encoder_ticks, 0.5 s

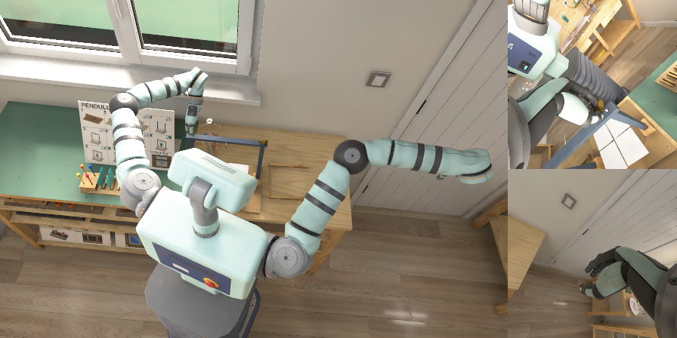R joints 122 29 102 76 -52 -106 -39, 448 -549 615, 1 0 -100, 99 -12 1, 22, tips 12 22 104, 20 56 105, 5 57 105. L joints 81 64 -83 79 -101 131 2, 422 298 362, 0 0 -100, 95 32 0, 7, tips 13 -29 104, 20 -48 105, 5 -48 105. Torso joints 411. Base. Camera -322 -206 1486, 52 16 -84, 40 -91 7
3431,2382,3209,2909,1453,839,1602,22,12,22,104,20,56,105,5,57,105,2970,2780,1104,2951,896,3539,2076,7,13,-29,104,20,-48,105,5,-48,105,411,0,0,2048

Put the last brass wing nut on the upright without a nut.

3431,2382,3209,2909,1453,839,1602,22,13,22,104,20,56,105,6,57,105,2969,2772,1084,2932,896,3561,2048,0,14,-37,101,19,-43,103,5,-44,103,411,0,0,2048
